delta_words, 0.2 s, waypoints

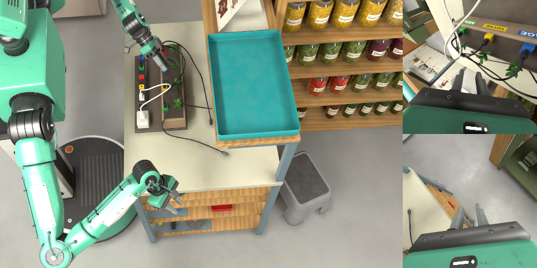R -105 1446 500, 41 88 -21, -44 -1 -90, 28. L -165 1424 1093, 56 66 -50, 19 48 85, 29. Base. Camera 1649, -1 88 48, 100 1 0

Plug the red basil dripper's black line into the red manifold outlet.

R right 0 tipaway 0 L right 45 up 4 near 9 tipnear 6 ccw 12 tipleft 10 B500500500
